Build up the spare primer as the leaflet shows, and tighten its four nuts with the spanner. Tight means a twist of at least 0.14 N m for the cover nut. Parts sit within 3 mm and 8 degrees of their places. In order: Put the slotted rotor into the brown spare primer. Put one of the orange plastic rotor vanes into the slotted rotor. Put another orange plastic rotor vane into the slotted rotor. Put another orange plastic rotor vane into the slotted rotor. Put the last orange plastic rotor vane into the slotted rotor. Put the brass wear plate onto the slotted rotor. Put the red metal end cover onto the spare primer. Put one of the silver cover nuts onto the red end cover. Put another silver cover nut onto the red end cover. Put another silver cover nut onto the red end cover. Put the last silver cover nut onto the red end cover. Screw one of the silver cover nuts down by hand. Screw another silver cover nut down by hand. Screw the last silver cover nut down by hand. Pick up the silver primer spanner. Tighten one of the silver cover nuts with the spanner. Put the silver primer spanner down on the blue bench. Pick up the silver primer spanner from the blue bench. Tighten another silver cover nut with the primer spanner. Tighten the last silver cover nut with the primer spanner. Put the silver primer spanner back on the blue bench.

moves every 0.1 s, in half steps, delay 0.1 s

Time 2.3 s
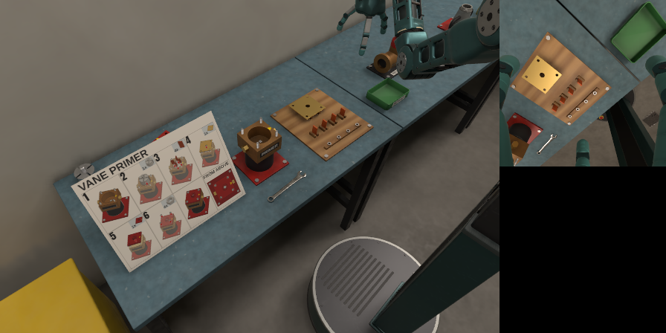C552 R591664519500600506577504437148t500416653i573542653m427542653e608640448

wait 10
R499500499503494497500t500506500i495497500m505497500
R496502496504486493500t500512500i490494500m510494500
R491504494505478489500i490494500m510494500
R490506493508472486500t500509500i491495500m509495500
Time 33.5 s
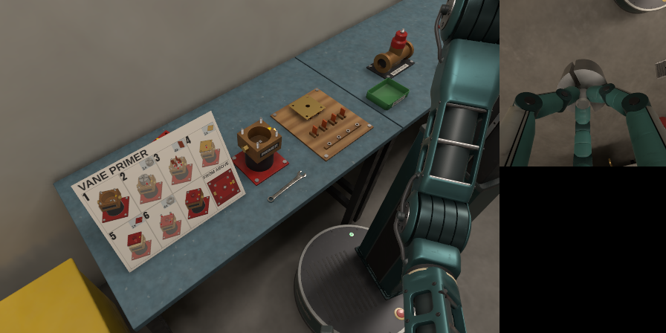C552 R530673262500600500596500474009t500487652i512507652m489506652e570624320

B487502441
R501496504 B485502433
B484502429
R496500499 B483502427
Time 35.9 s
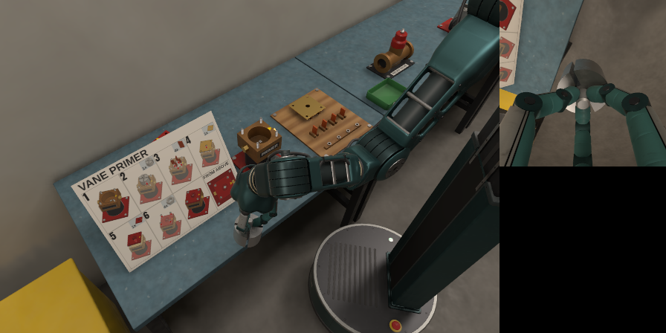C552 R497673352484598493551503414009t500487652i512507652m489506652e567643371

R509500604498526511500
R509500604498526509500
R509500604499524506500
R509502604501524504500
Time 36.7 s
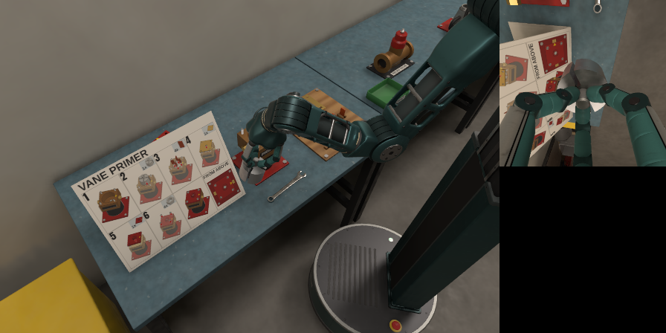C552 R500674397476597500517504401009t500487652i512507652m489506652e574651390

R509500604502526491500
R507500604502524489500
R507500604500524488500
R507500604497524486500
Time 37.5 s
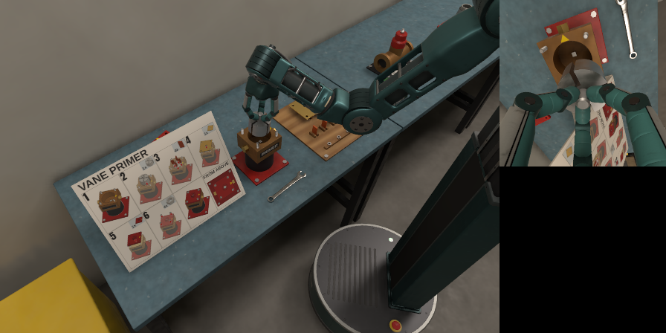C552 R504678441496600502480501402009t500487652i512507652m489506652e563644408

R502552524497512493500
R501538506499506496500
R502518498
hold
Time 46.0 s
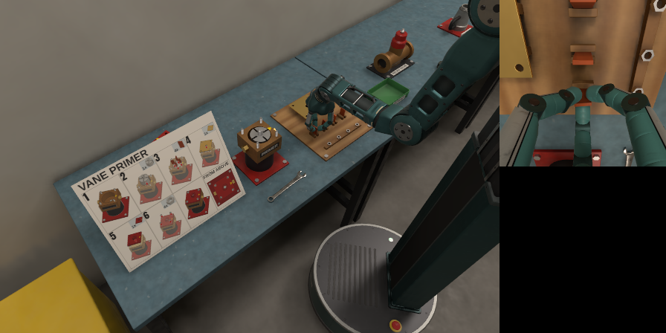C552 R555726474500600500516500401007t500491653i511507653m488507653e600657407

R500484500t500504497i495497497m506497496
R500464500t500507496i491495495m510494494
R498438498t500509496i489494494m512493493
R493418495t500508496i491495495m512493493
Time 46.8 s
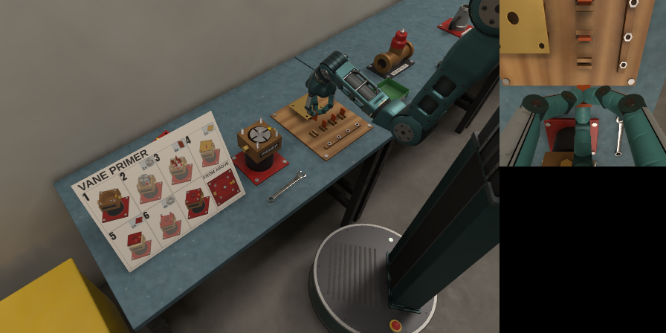C552 R550701472499600500515500401003t500493652i508504651m489506653e597657408

R432428472498500500500
R423440468
R416454463
R413464459498500500500
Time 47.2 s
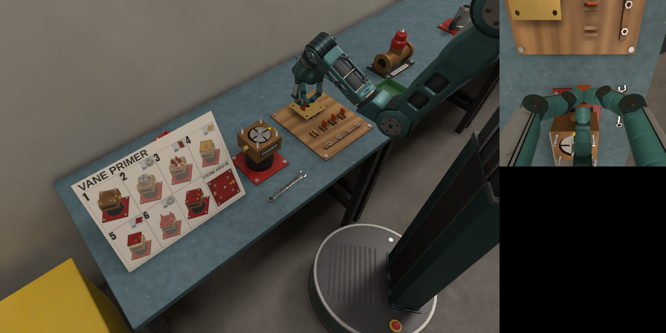C552 R535687465499600499516500401003t500493652i508504651m489506653e586654412

R409472458
R407478459i494498497m512492493
R407488459498500502500
R409498458t499507496i494498497m512492492
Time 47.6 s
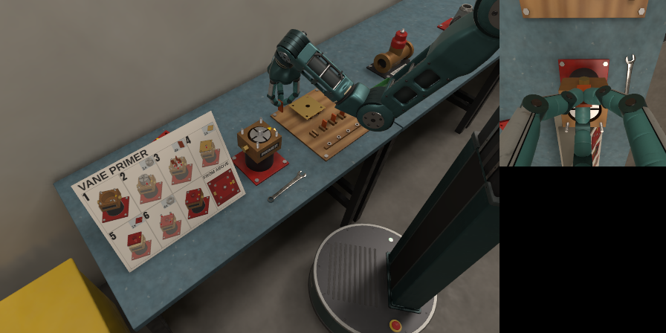C552 R515681456499600499515499401003t500493652i508505651m489506653e572648413

R426526465t499507496i494498497m512492492
R449554477t499507496i494498497m512492492
R473558489t499507497i494498498m512492493
R491544496t499507497i494498498m512491493
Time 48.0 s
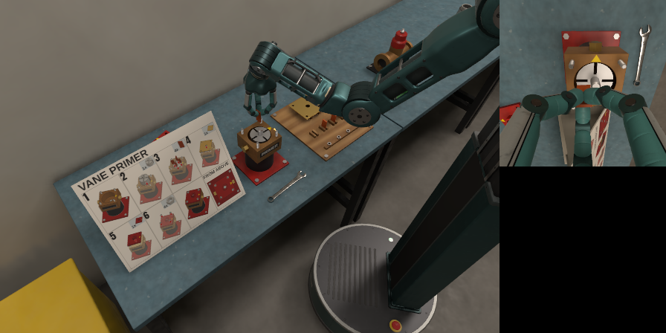C552 R501689450498600498515499401003t500493652i508505651m489506652e566645412

R500526500t499507496i494498497m512491493
Rt499507496i494499497m512491493
Rt499507496i494499497m512491493
Rt499507496i494499497m512491492
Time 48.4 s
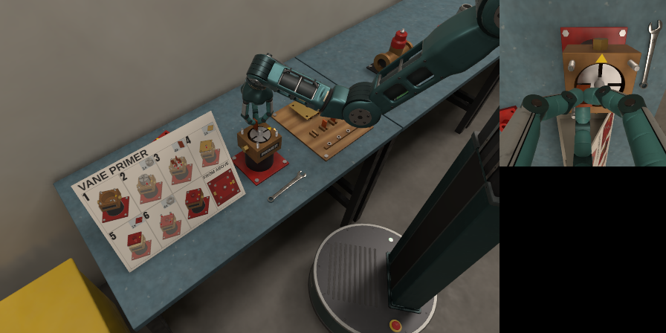C552 R501693450498600498516499401003t500493652i508505651m489506652e566646411

Rt499507496i494499497m512491492
R500502502496502503500t499507496i494499497m512491492
R500504502494506503500t499507496i494499497m512491492
R500508502496506503500t499507496i494499497m512491492
R498510500t499507497i495499498m512491493
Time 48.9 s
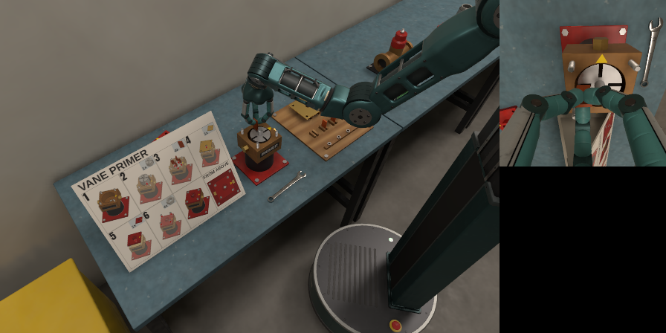C552 R501693450496600496513497401003t500493651i508505651m489506652e566646412

R500510500t499507497i495500498m512491493
R500508500t499507496i495500498m512491492
R500510500t499507496i495500498m512491492
R500510500t499507496i495500498m512490492
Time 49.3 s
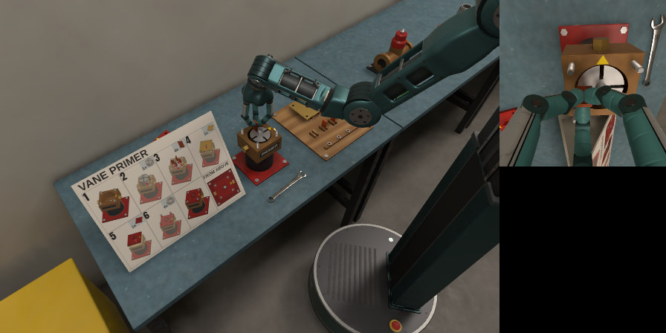C552 R501696450496600496512497401003t500493652i508505651m489506652e567646412

R500510500t499507496i495500498m512490492
R500510500t499507496i495500498m512490492
R500510500t499507496i495500498m512490492
R500510500t499507496i495500498m512490492
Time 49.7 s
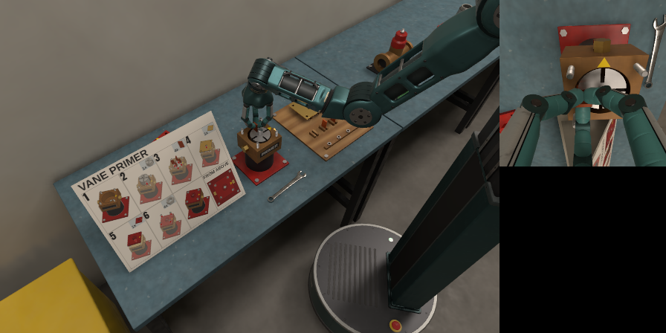C552 R501698450496600496512496401003t500493651i508505651m489506652e567646412

R500512500t499507496i495500498m512490492
R500510500t499507497i495500499m512490492
R500506500t499507497i495501499m512490492
Rt499507497i495501498m512490492
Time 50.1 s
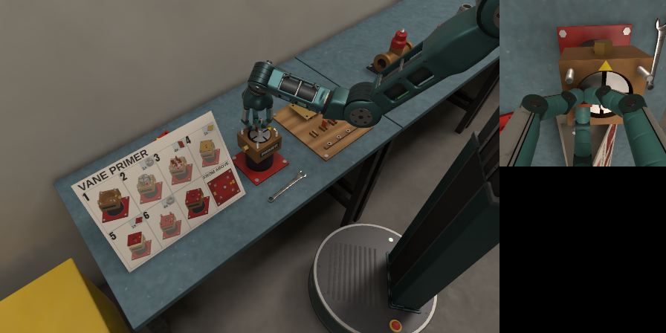C552 R501700450496600496512496401003t500493652i508505651m489506652e567646412

Rt499507496i495501498m512490492
Rt499507496i495501498m512490492
Rt499506496i496501498m510491493
Rt500502499i498500500m504496498
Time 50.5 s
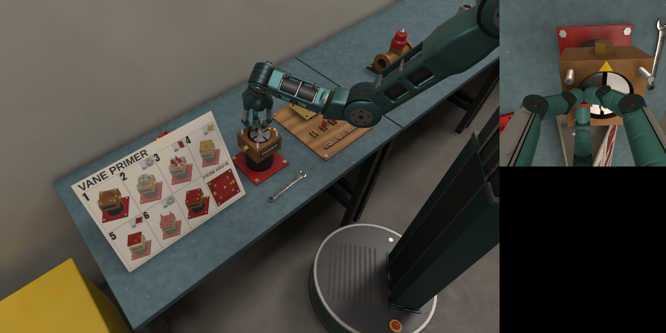C552 R501700450496600496512497401003t500493652i508505651m489506652e567646412

Rt500499500i501500500m499500500
hold
Rt500498500i502501500m499501500
Rt500498500i503502500m499501499
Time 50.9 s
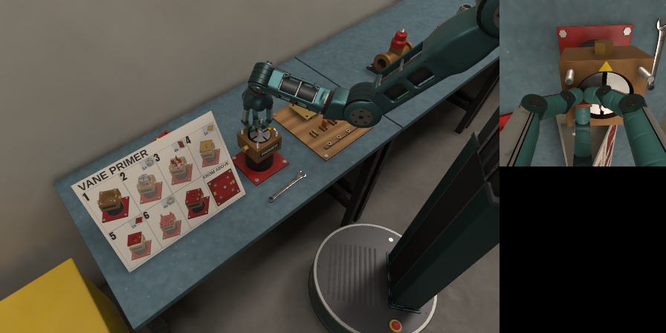C552 R501700450496600496512497401006t500491652i509505651m487507653e567646412

Rt500494500i505503500m497502499
Rt500488500i510505500m492505499
Rt500483500i514508501m488507500
Ri511506501
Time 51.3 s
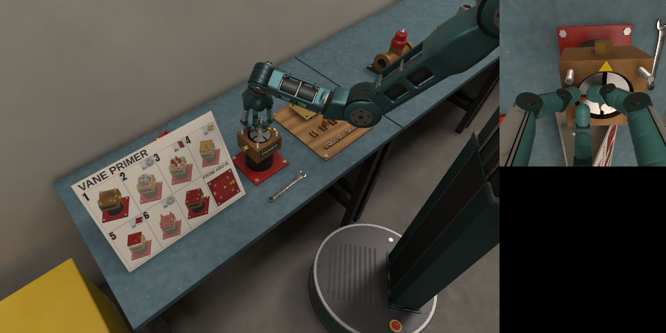C552 R501700450496600496512497401020t500483652i515509651m483510652e567646412

Rm495503501
hold
hold
R500498500
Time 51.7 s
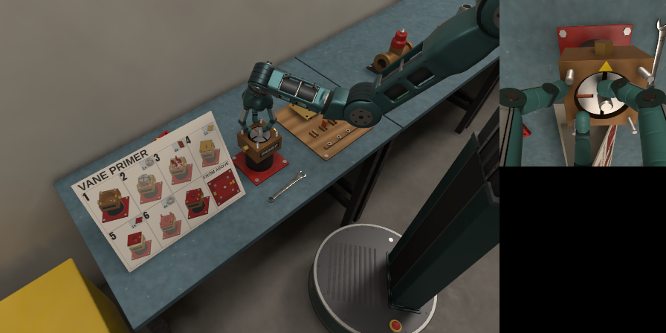C552 R501700450496600496512497401039t500472652i524514652m475514653e567646412

R500494500
R502480500500500502500
R502464500503500507500
R511454504509500517500
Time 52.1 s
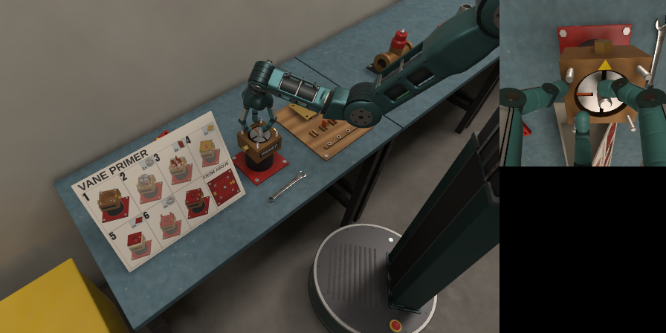C552 R501696450493600497512498401039t500472652i524514652m476514653e568647411

R522448508515500524500
R542458517520500529500
R560478525522500530500
R576502535524500528500
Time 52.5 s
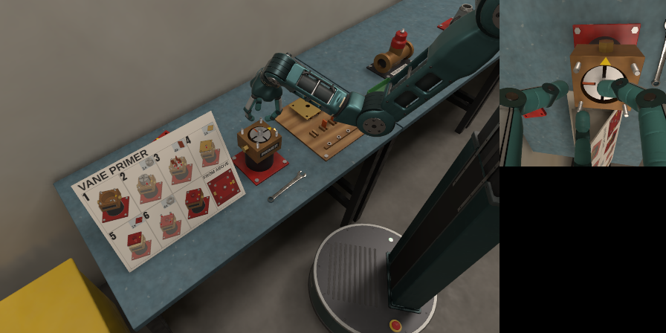C552 R506688453476597508512511401039t500472652i524514652m476514653e584654407

R582518537525500526500
R589528540526502520500
R594532543527504513500
R594532545523504502500
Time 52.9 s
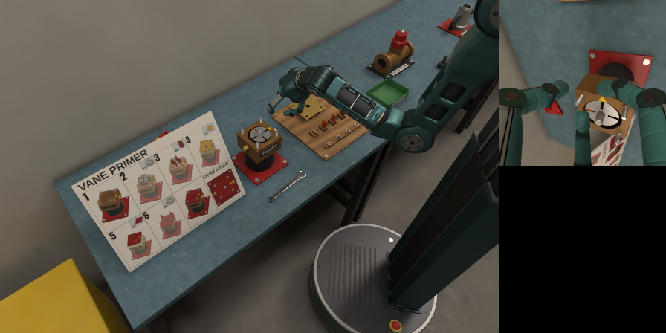C552 R524691462460588526508531405039t500472652i524514652m476514653e607659397

R594532545515502493500
R590530546507502482500
R590532548498504476500
R584532547489504472500
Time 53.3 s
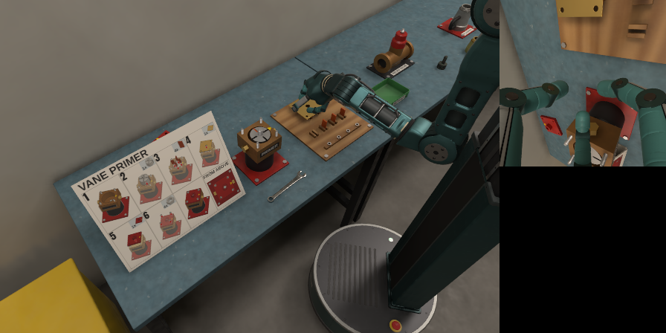C552 R545698472467588534509539408039t500472652i524514652m476514653e613658392

R577532542480502471500
R564540535474500472500
R550550529473500475500
R532556520471500477500
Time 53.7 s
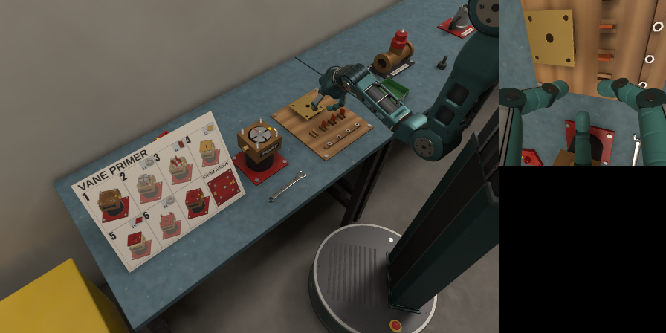C552 R561706480486597519514521403039t500472652i524514652m476514653e607659399

R517558513472500481500
R507550507479500486500
R503536504488500490500
R502520500
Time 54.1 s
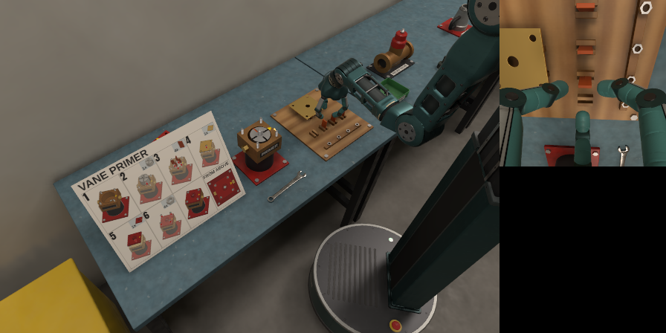C552 R565719482500600501516501401039t500472652i524514652m476514653e602657408

R500506500498500500500
hold
R500498500500500500500
Ri499499500m502499499
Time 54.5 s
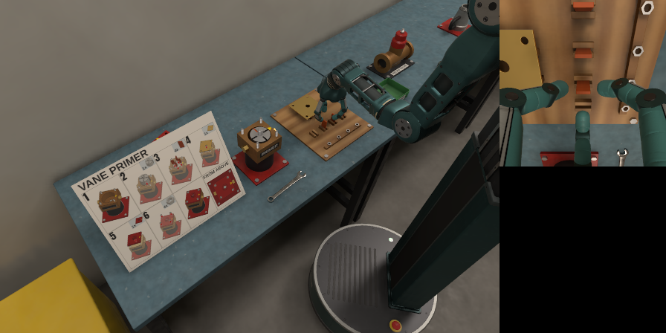C552 R565720482500600500516500401039t500472652i524514652m476514653e602657409

R500512498t500504500i496498500m505497499
R500526498
R500532498i496498500m504498500
R500528500t500504500i496498500m503498500
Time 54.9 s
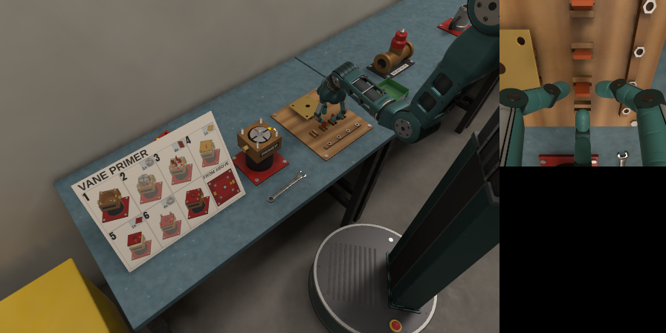C552 R565723482500600500516500401032t500476652i521512652m480512652e601657409

R500518500i496498500m503498500
Rt500504500i496498500m504498500
Rt500504500i496498500m504498500
Ri496498500m504498500
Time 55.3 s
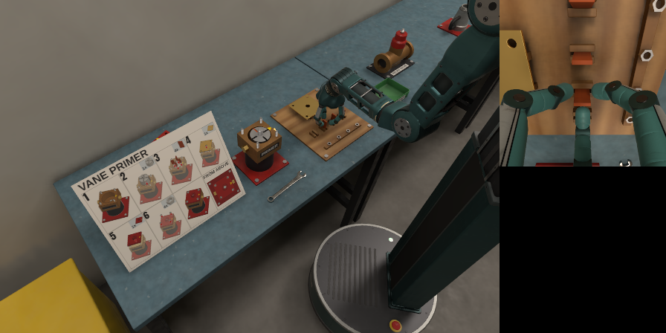C552 R565726482500600500516500401023t500480652i517510652m483510652e601657409

Rt500504500i496498500m504498500
Rt500504500i496498500m504498500
Ri496497500m504498500
Rt500504500i496497500m504498500
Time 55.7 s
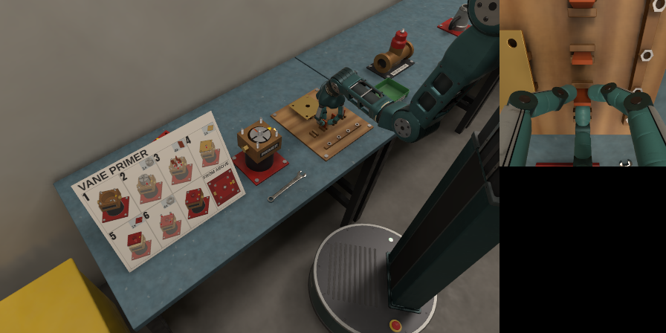C552 R565726482500600500516500401013t500484652i513507653m487507652e601657409

Rt500504501i495497500m504498500
Ri495497500m501500500
R500482500t500501499i497498498m503498498
R500458500t500503497i494496495m508495495
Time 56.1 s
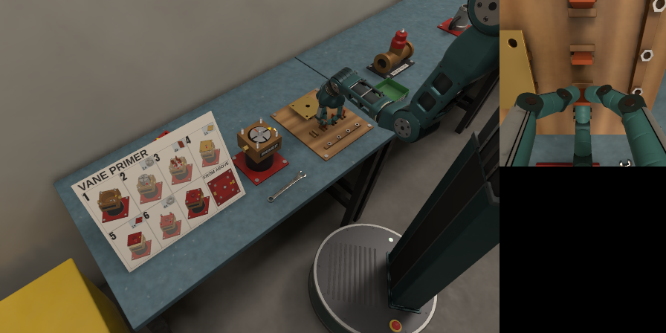C552 R565726482500600500516500401008t500488653i509505654m488507653e601657409

R495430497t500506496i490494493m512493493
R490408492t500507496
R479398484
R467398476498500500500
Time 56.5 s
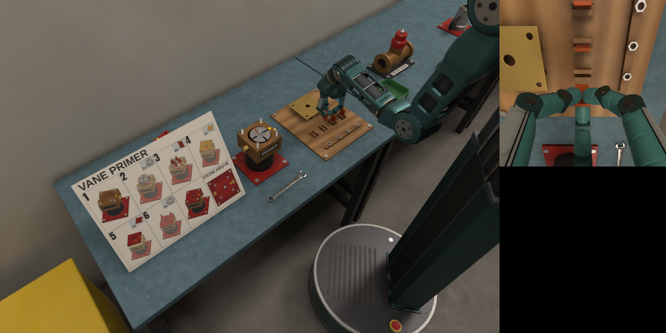C552 R563709481500600500516500401004t500490651i507504651m489506652e601657408

R453408466t500504498
R441418456
R427432447498500500500
R420448442
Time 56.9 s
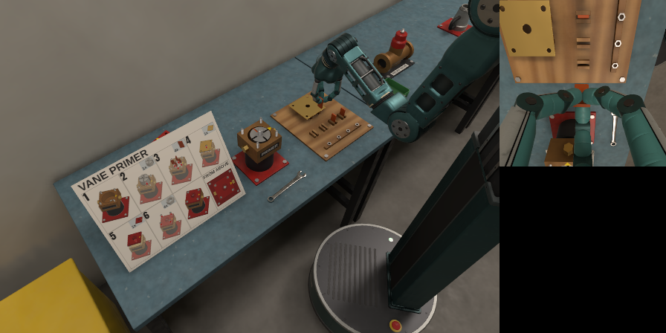C552 R552690473499600500516500401004t500490650i507504651m489506652e596656410

R415462437
R410474435498500500500
R410480434496500501500
R410482434
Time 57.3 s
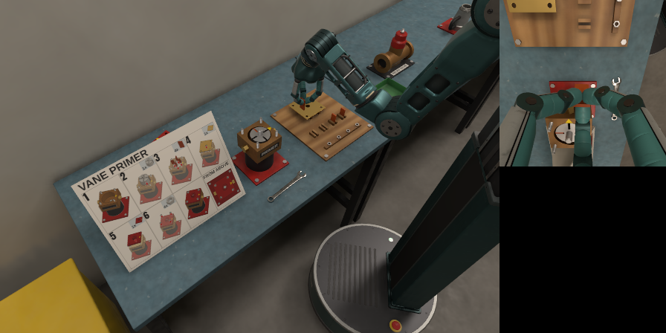C552 R534683459499600499516500401004t500490650i507504651m489506652e585654410

R410486434
R410492434498500502500
R424520443
R443554458
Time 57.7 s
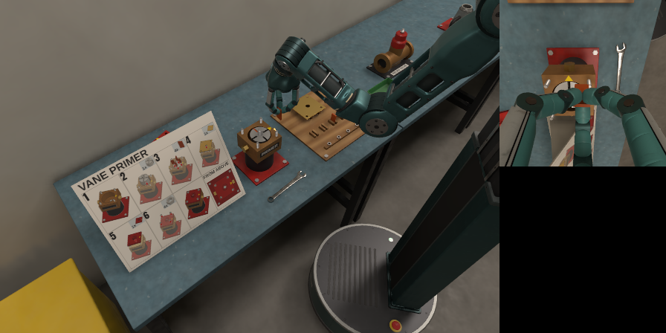C552 R514681444498600498515499401004t500490650i507504651m489506652e574650408

R469562475
R490550492
R500528500
hold
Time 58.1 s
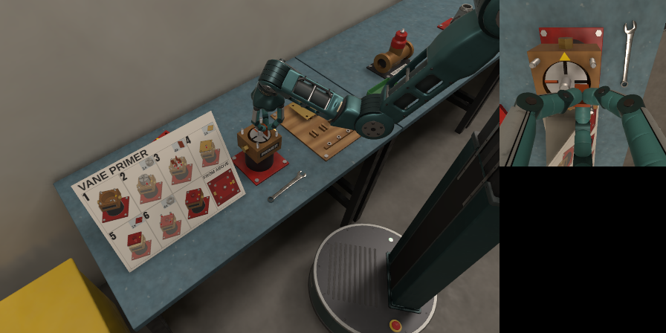C552 R509692440498600498516498401004t500490650i507504651m489506652e574650406

hold
R500500500
hold
R500502500497498505500
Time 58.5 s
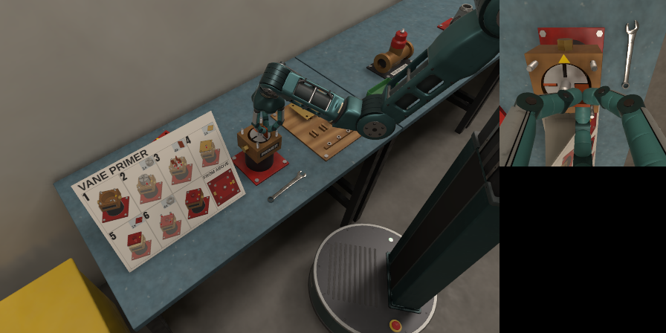C552 R509693440498600498516498401004t500490650i507504651m489506652e574651406

R502506502494496509500
R502508502493496507500
R502508500
R500510500
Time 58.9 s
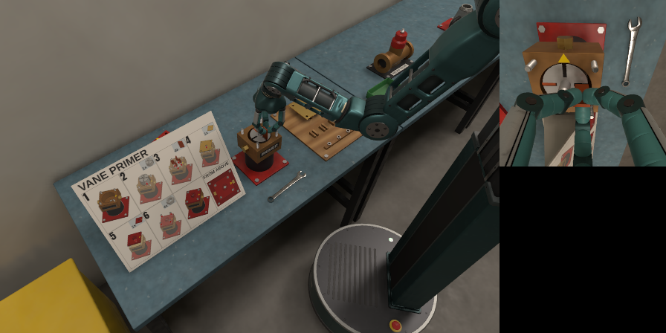C552 R509694440494600494518495402004t500490650i507504651m489506652e577652406

R500512498
R500510498
R500510500
R500510502
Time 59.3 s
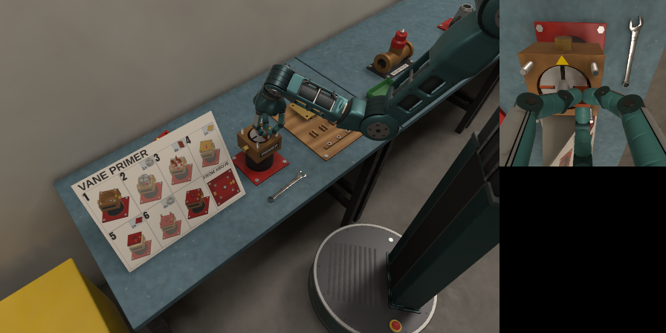C552 R509696440494600494518495402004t500490650i507504651m489506652e577652406

R500510500
R500510500
R500510500
R500510500
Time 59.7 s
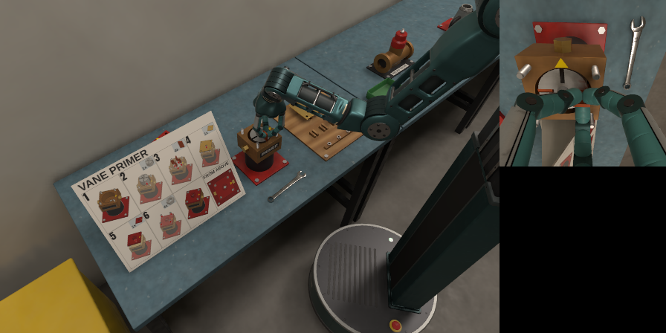C552 R509698440494600494518495402004t500490650i507504651m489506652e578652406

R500510500
R500506500
R500502500
hold
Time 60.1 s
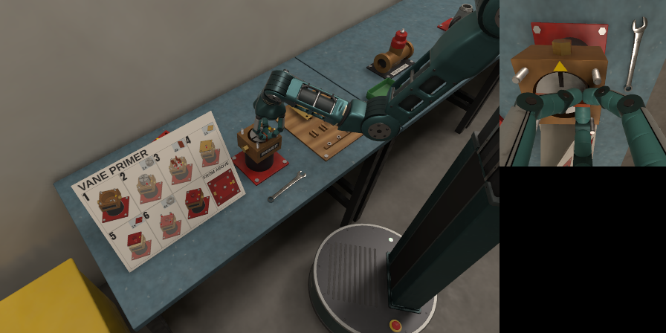C552 R509700440494600494518495402004t500490650i507504651m489506652e578652406

hold
Rt500503498i493496495m510494494
Rt500496500i501501498m502499497
Rt500486502i512507501m491505500
Rt500482503i517510502m486508501
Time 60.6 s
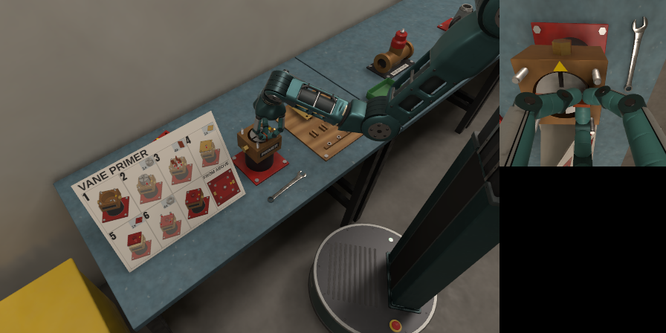C552 R509700440494600494518495402009t500486651i509505650m488507651e578652406

Rt500484502i518510502m486508501
Rt500493501i510506501m491505501
Rt500498500i504502500m497502500
hold
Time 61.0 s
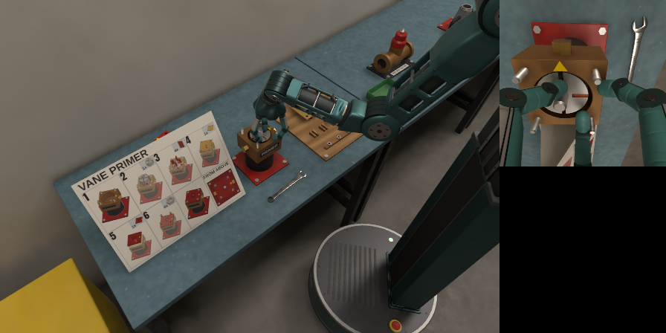C552 R509700440494600494518495402041t500471653i525514652m475514652e578652406

R500498500
hold
R500490500
R500472500500504502500
R507456505503508506500
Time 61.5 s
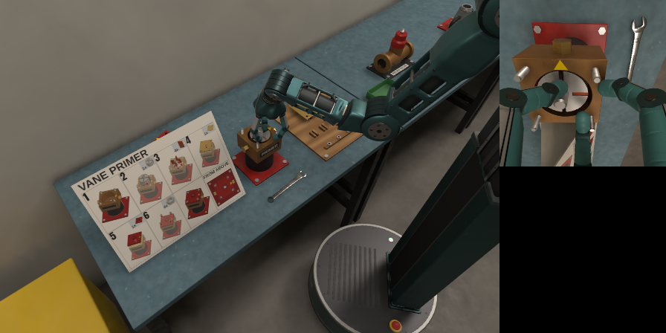C552 R509697440493600494517496402041t500471653i525514652m475514652e578652406

R521444512506516511500
R539448525509524515500
R558476540509530517500
R571506552509530515500
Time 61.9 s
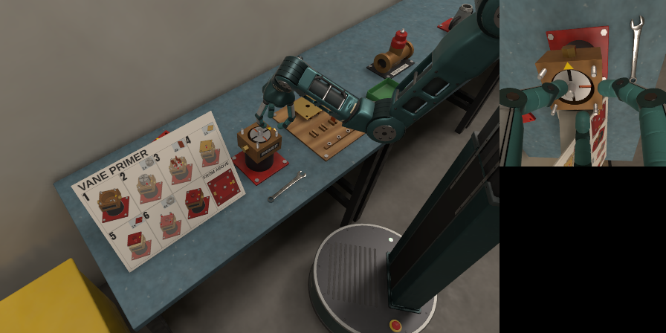C552 R516688445482598502501502400041t500471653i525514652m475514652e585655405

R576524557508532513500
R576530557510532510500
R578534557507532507500
R578534559505534503500
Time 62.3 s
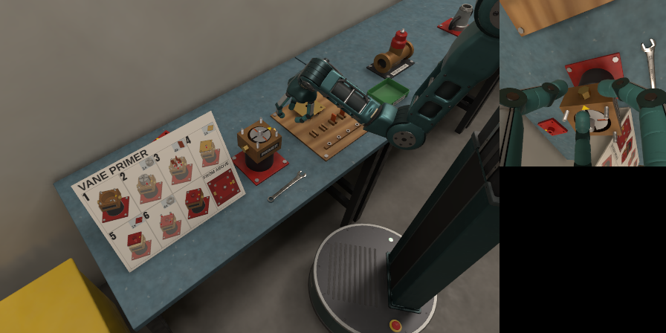C552 R533694458476596513477507403041t500471653i525514652m475514652e598658403

R578534559502534500500
R576534559502534498500
R576534559497534494500
R576532559492532491500
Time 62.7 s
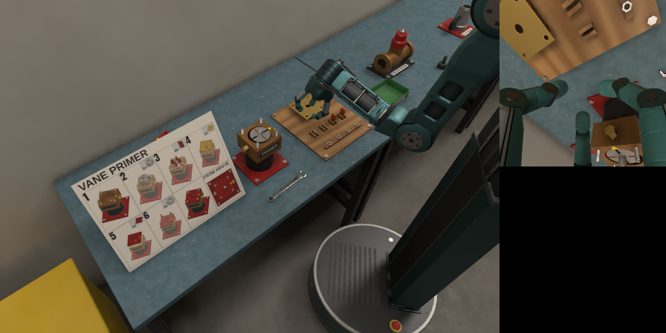C552 R550701471481597518453507412041t500471653i525514652m475514652e601658403

R572530558490532490500
R570532556488532488500
R567530554483530487500
R560534548484528489500
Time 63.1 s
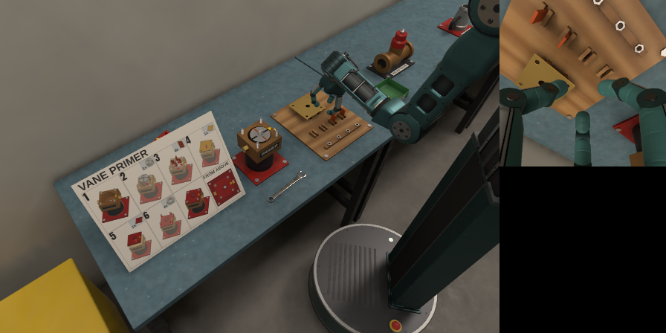C552 R565708483492599511434503425041t500471653i525514652m475514652e598657411

R546546538484526489500
R531552525484522491500
R514542512489514494500
R502528502495508497500
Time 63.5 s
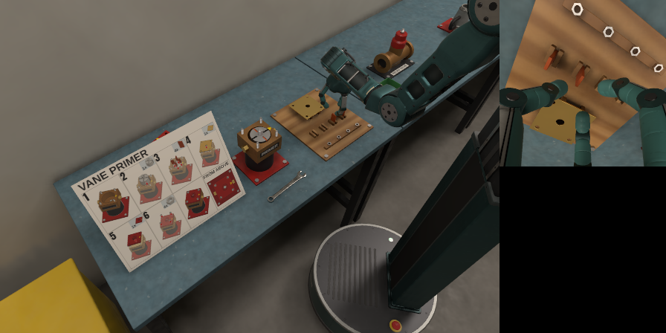C552 R573718489499600500423499436041t500471653i525514652m475514652e594653421

R500514500
hold
hold
R498514500t500503500i499499500m501499500
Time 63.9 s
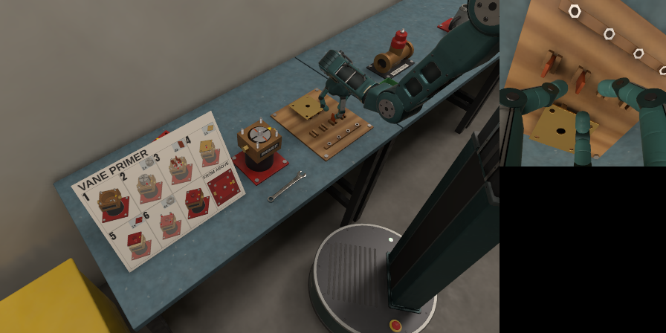C552 R573720489500600500422500437041t500471653i525514652m475514652e593653422

R498530500500498500500t500506500i496498500m504497500
R498532498
R498526498t500506500i496498500m504497500
R500514500t500506500i496498500m504497500
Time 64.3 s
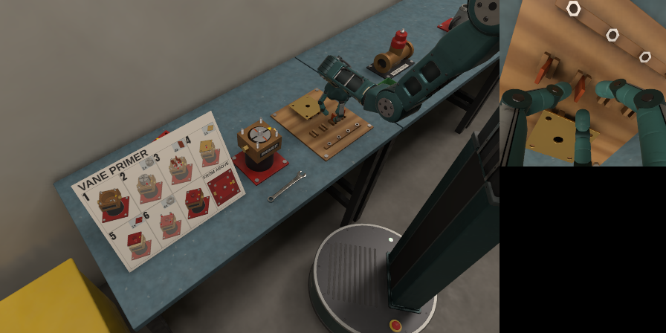C552 R572726489500600500423500436031t500478653i521512652m479512653e593653423

R500504500t500506500i496498500m504497500
Rt500506500i496498500m504497500
Rt500506500i496498500m505497500
Rt500506500i496498500m505497500
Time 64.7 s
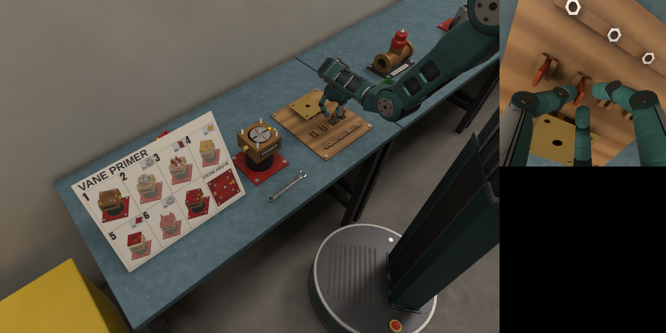C552 R572726489500600500423500436019t500485653i517510652m484509653e593653423

Rt500506500i496498500m505497500
Rt500506500i496498500m505497500
Rt500506500i496498500m505497500
Rt500502499i499499500m502499499
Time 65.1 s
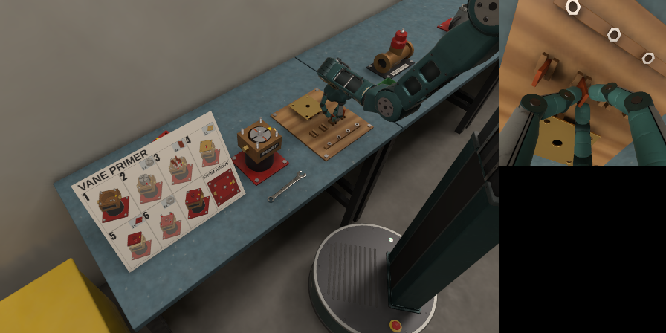C552 R572726489500600500423500436011t500490654i514508653m488507654e593653423

R500498500t500505497i494497497m507496496
R500482500500498500500t500509494i490494494m511494493
R500458500500494500500t500510494i489494493m512493492
R495438497500482500500i490494494m511494493
